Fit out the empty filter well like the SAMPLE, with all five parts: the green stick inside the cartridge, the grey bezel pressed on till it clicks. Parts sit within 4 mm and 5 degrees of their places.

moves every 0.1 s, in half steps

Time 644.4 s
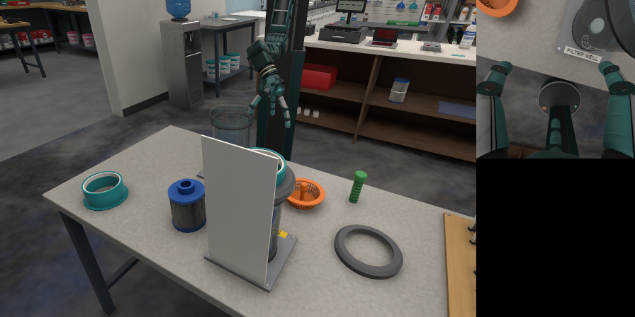C533 R532608490500599490429507570148t500416653i573542653m427542653e544557570

hold
R500484504497504501500t500506500i495497500m505497500
R497460510492510503500t500512500i490494500m510494500
R496432516487516503500i490494500m510494500
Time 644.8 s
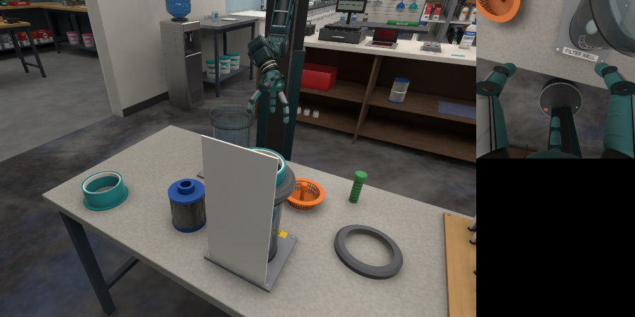C533 R531602491498599486432509573135t500424653i565538653m435538653e544557572

R494412520483520502500t500509500i491495500m509495500
R493402521481524502500t500506500i491495500m509495500
R491402522481524502500t500505500i491495500m509495500
R493414519486520502500t500505500i491495500m509495500
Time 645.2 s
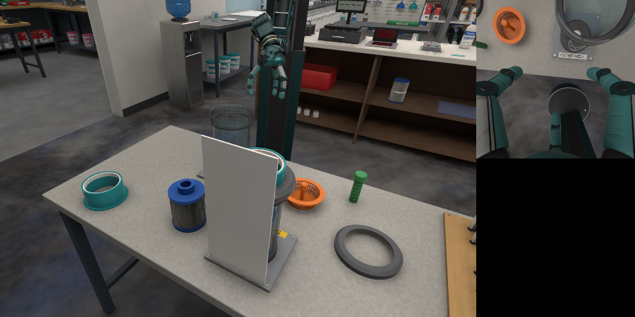C533 R530582495494596473445519581113t500433653i555532653m445532653e547560579

R494436512491514500500t500507500i491495500m509495500
R496462507496508500500t500508500i490495500m510495500
Rt500508500i490494500m510494500
R500496500t500508500i490494500m510494500
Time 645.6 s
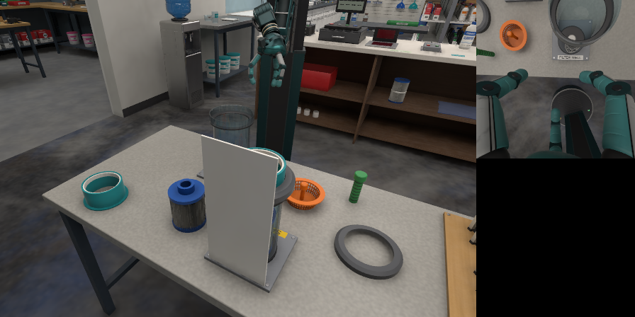C533 R529575497492595470449522583090t500442653i544525653m456525653e547560579

Rt500508500i490494500m510494500
R500500500t500508500i490494500m510494500
Rt500508500i489494500m511494500
Rt500511500i489494500m511494500 B502500499
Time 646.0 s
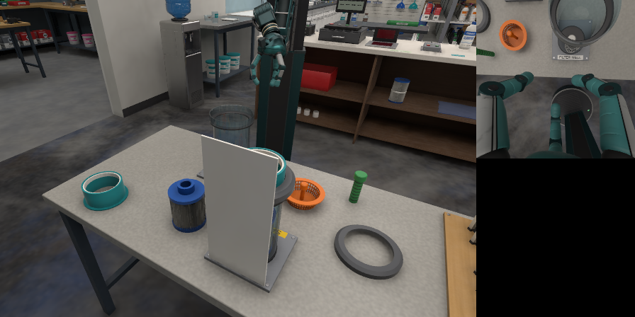C533 R529575497492595471449522583065t500452653i532519653m468519653e547560579

Rt500512500i489493500m511493500 B509500497
Rt500512500i489493500m511493500 B518500494
Rt500513499i488493499m512493499 B528500490
Rt500513499i494497499m506497499 B537500487
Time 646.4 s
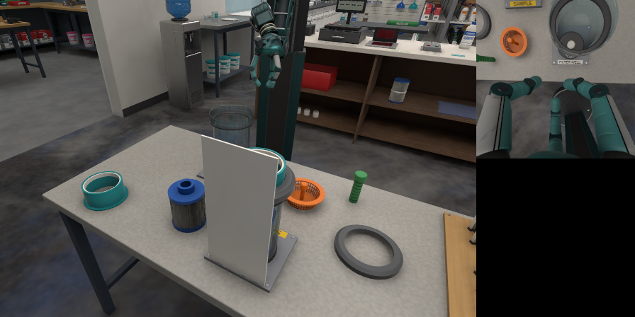C533 R525574490491595470451522584035t500467653i519511653m481511653e545560573

Rt500513500i495497500m505497500 B546499484
Rt500512500 B553499481
Rt500502499i496497498m504497498 B559499480
Rt500510496i484491492m516491492 B564499479
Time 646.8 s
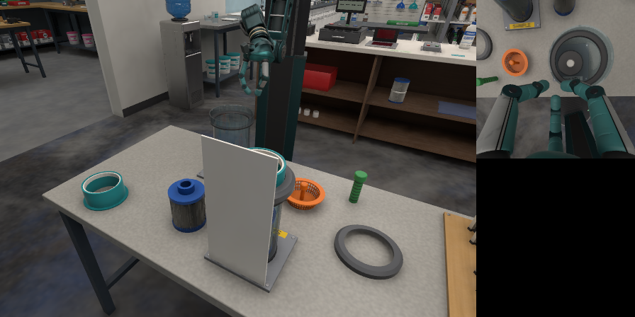C533 R514575469490595471455522587021t500478652i515509652m485509652e539560552

Rt500503500i499500500m501500500 B568498476
Rt500508498i493496497m507496497 B571498475
Rt500512495i489493493m511493493 B572498476
Rt500498501i504502502m497502502 B572499477
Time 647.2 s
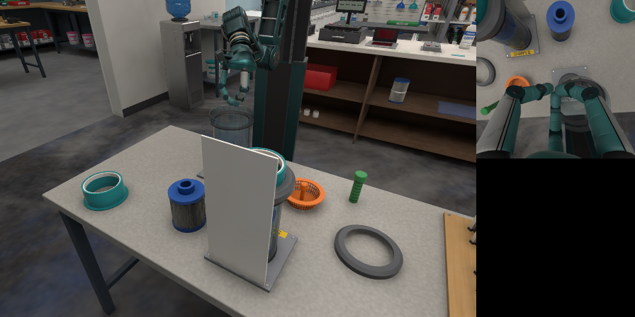C533 R497575443488595472462521590000t500489648i506504648m494504648e528560525

R497500501t500495503i509505504m492505504 B570499477
B566499477
Ri505503502 B561499478
B556499480
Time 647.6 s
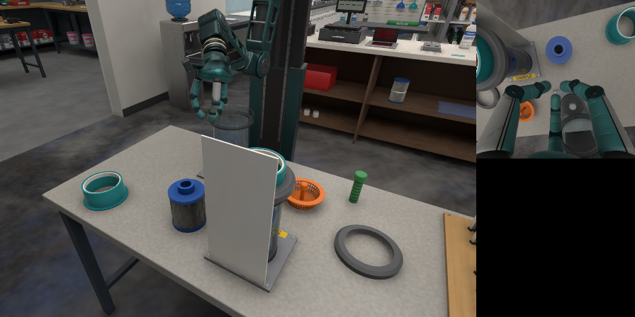C533 R480575420486595473468521592018t500482652i515509652m486508652e516560500

B549499483
R504498502 B541499486
B533499490
B524500493
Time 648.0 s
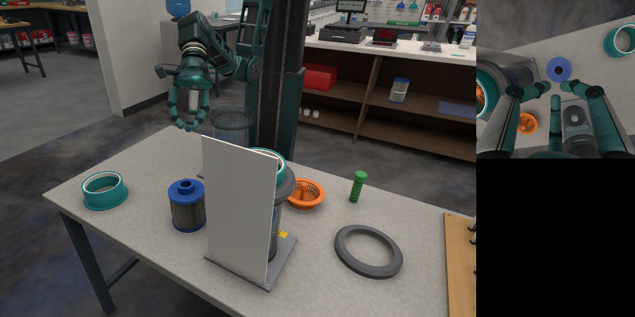C533 R469575407485595474472521593019t500482652i515509652m485509652e508560484

R502498505 B513500497
hold
hold
hold
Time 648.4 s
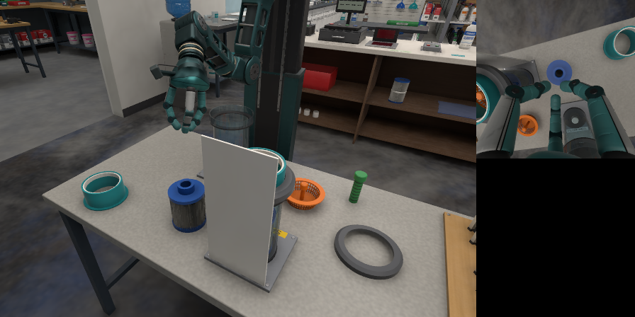C533 R468575406485595474472522593019t500482652i515509652m485509652e506560481

hold
hold
R496524503501502498500
R496548512
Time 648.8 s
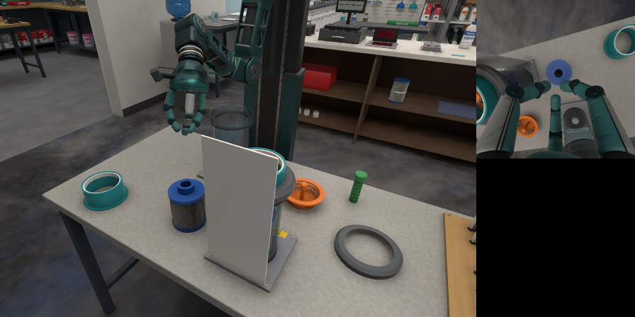C533 R468578407485596474473521594019t500482652i515509652m485509652e507560482

R497572519503504499500
R497584523503504499500
R494590524502504496500
R495588522502504496500
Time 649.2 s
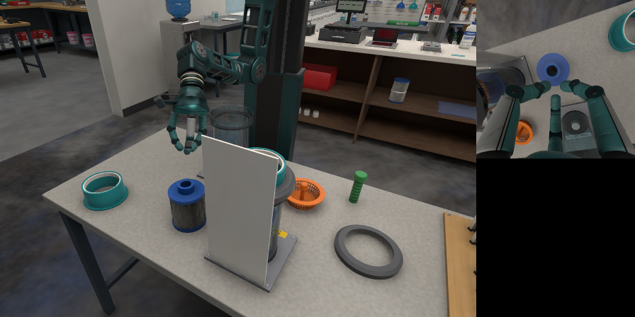C533 R467596411487596476476520595019t500482652i515509652m485509652e512562489

R496570516503504499500
R498550512
R498524508500502500500
R500508504
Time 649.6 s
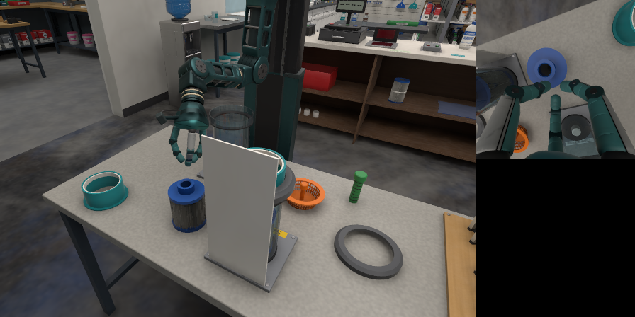C533 R467605414487596477477519595019t500482652i515509652m485509652e514562492

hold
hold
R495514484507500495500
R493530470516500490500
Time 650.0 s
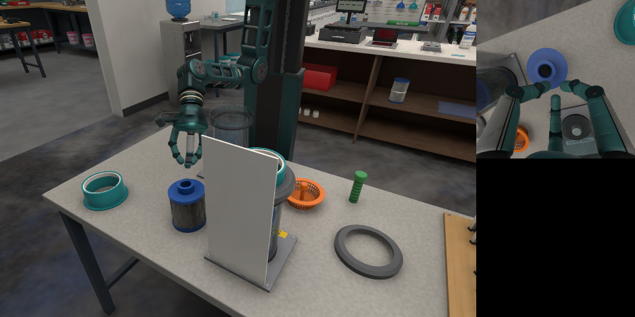C533 R466607412489597481478517596019t500482652i515509652m485509652e513562491

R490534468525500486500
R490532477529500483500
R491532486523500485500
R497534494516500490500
